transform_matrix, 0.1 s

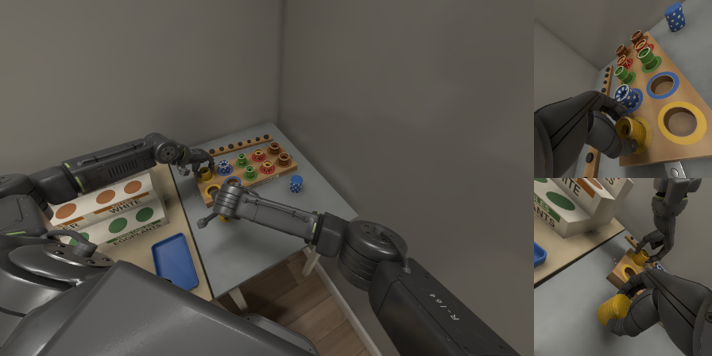R 381 285 45, -1 0 -100, 64 77 0, 36, tips 13 14 105, 20 63 106, 5 62 106, -8 34 55, -18 33 50. L 491 418 60, 1 4 -100, -95 32 0, 31, tips 13 -16 104, 20 -60 105, 5 -60 106, -8 -36 47, -19 -35 43. Base. Head 22 51. Camera 124 32 619, 59 24 -78, 37 -93 0
right matrix: -0.772 0.636 -0.005 0.381 0.636 0.772 0.000 0.285 0.004 -0.003 -1.000 0.045; gripper: 0.036; thumb: 0.013 0.014 0.105; index: 0.020 0.063 0.106; middle: 0.005 0.062 0.106; ring: -0.008 0.034 0.055; little: -0.018 0.033 0.050
left matrix: -0.319 -0.948 0.009 0.491 -0.947 0.319 0.036 0.418 -0.037 0.003 -0.999 0.060; gripper: 0.031; thumb: 0.013 -0.016 0.104; index: 0.020 -0.060 0.105; middle: 0.005 -0.060 0.106; ring: -0.008 -0.036 0.047; little: -0.019 -0.035 0.043
base: 0.000 0.000 0.000
head: 0.383 0.884

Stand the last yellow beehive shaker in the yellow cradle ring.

right matrix: -0.771 0.636 -0.006 0.381 0.637 0.771 0.001 0.284 0.005 -0.003 -1.000 0.045; gripper: 0.019; thumb: 0.013 0.018 0.105; index: 0.020 0.057 0.106; middle: 0.005 0.061 0.106; ring: -0.008 0.033 0.055
left matrix: -0.319 -0.948 0.009 0.491 -0.947 0.319 0.036 0.417 -0.037 0.002 -0.999 0.055; gripper: 0.016; thumb: 0.014 -0.033 0.101; index: 0.019 -0.053 0.104; middle: 0.005 -0.052 0.103; little: -0.018 -0.035 0.043
head: 0.381 0.884
